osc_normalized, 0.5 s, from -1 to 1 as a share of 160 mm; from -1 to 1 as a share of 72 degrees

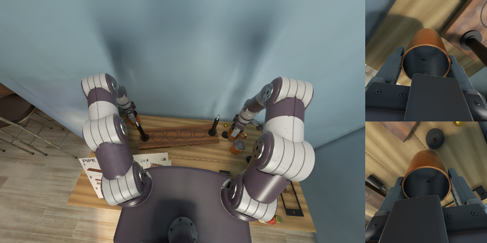R 444 -283 178, 1 0 -100, 87 -49 1, 78. L 494 393 157, 1 1 -100, -82 -57 -2, 79. Base. Camera 14 7 890, 54 5 -84, 9 -100 0

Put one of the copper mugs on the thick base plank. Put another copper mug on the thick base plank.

[-0.335, 0.626, 0.116, -0.001, 0.002, -0.221, -0.34, 0.046, -0.523, 0.149, 0.005, -0.003, 0.372, -0.34, 0.000, 0.000, 0.000]
